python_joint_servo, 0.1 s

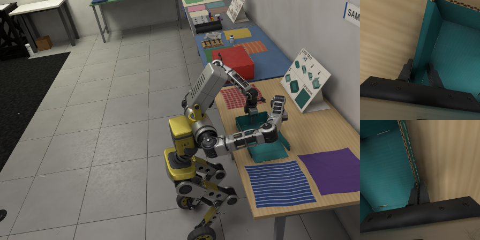R joints 103 18 -98 74 -75 91 -28, 502 -68 837, -5 1 -100, 99 -11 -5, 2. L joints 128 20 -126 104 -59 67 60, 412 86 827, 1 5 -100, -9 -99 -5, 37. Torso joints 227. Base. Camera -216 -1299 2006, 9 80 -59, 96 -23 -15
right.servo_j([1.793, 0.316, -1.704, 1.298, -1.307, 1.586, -0.493])
right.gripper.move(0.002)
left.servo_j([2.234, 0.351, -2.198, 1.812, -1.027, 1.175, 1.050])
left.gripper.move(0.037)
torso.move(0.227)
base.move(0.000, 0.000, 0.000)

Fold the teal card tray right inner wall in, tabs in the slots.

right.servo_j([1.788, 0.321, -1.707, 1.303, -1.312, 1.579, -0.493])
right.gripper.move(0.000)
left.servo_j([2.231, 0.345, -2.199, 1.804, -1.025, 1.182, 1.048])
